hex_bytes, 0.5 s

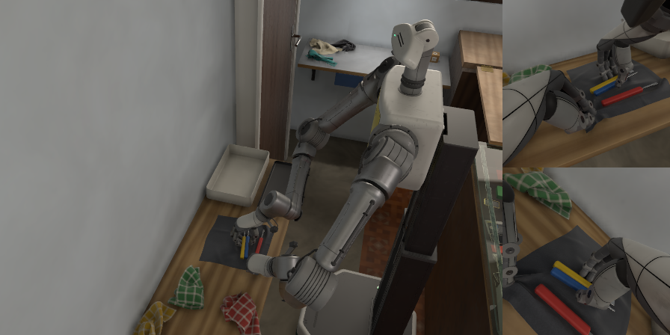R -9 1350 1104, -1 100 -1, -100 0 5, 24, tips 15 31 134, 24 72 135, 7 72 136, -11 70 131. L 46 1342 989, 7 91 42, 96 5 -28, 0, tips 18 -46 133, 26 -56 136, 6 -54 135, -11 -55 131. Base. Camera 1371, 1 66 75, 100 -1 0

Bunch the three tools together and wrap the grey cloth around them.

8117D58008047FB8EFE7D800800800800800800800800800800800800800800800800800800FFF800800800800800800800800800800800800800800800
